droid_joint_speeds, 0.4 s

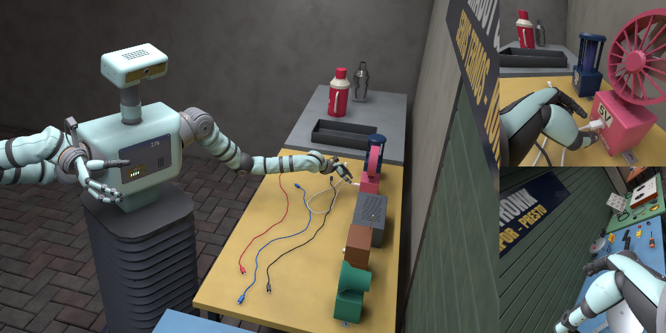R joints 20 109 18 129 -121 52 -40, 455 -252 530, 63 77 -12, 72 -63 -27, 81, tips 13 -10 103, 18 89 104, 3 90 105. L joints 5 37 43 73 9 -58 122, 348 795 70, 70 36 -62, 49 -87 4, 16, tips 12 -20 104, 13 -60 106, 6 -38 54. Torso joints 284. Base. Camera 1264 -604 1033, -65 58 -49, 67 75 1

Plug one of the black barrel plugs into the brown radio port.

[0.00, 0.02, -0.01, 0.00, 0.00, -0.03, 0.02, 0.00, 0.000, 0.000, 0.000, 0.000, 0.000, 0.000, 0.000, 0.000, 0.000, -0.37, -0.38, -0.14, 1.06, 0.30, -0.37, -0.10, 0.61, 0.001, 0.008, -0.001, 0.001, -0.008, -0.001, 0.000, 0.002, 0.013, 0.000, 0.000, 0.000, 0.000]
